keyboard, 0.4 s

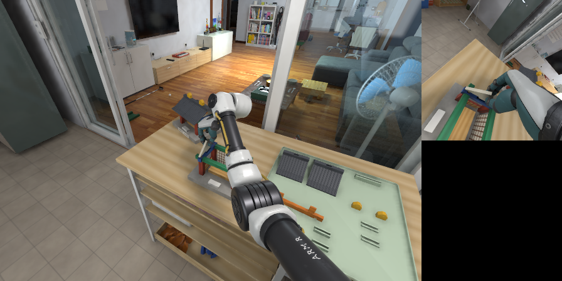R -9 474 617, 0 100 6, -84 -3 54, 3, tips 15 37 124, 24 54 126, 7 55 125, -10 43 56, -22 42 51. Base. Camera 630, 0 60 80, 100 -1 0

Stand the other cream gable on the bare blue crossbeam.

> a1 f7 s1 x3
